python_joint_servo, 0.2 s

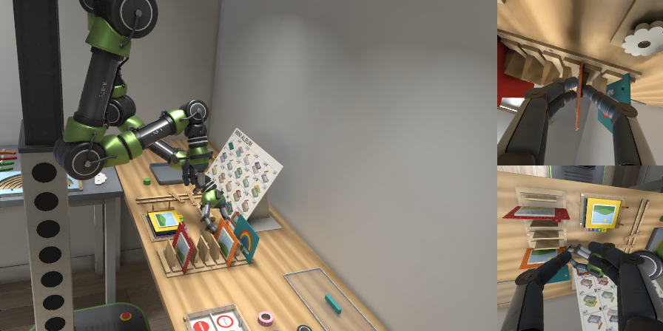R joints -16 -24 134 -28 -109 -91, 301 -174 1036, 1 25 -97, -15 96 24, 25, tips 0 -22 146, 12 20 147, -12 20 147. L joints -37 2 64 38 -16 -148, 401 -171 856, -13 -80 -58, 98 0 -22, 7, tips 0 12 145, 12 -11 146, -12 -12 147. Torso joints 803. Base. Camera -90 -1306 1629, 42 82 -39, 91 -40 12
right.servo_j([-0.280, -0.423, 2.345, -0.481, -1.898, -1.586])
right.gripper.move(0.025)
right.move_thumb(0.000, -0.022, 0.146)
right.move_index(0.012, 0.020, 0.147)
right.move_middle(-0.012, 0.020, 0.147)
left.servo_j([-0.649, 0.037, 1.125, 0.657, -0.281, -2.590])
left.gripper.move(0.007)
left.move_thumb(0.000, 0.012, 0.145)
left.move_index(0.012, -0.011, 0.146)
left.move_middle(-0.012, -0.012, 0.147)
torso.move(0.803)
base.move(0.000, 0.000, 0.000)

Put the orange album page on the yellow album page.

right.move_index(0.012, 0.021, 0.147)
right.move_middle(-0.012, 0.021, 0.147)
left.servo_j([-0.664, 0.050, 1.102, 0.644, -0.264, -2.570])
left.move_thumb(0.000, 0.013, 0.145)
left.move_middle(-0.012, -0.012, 0.146)
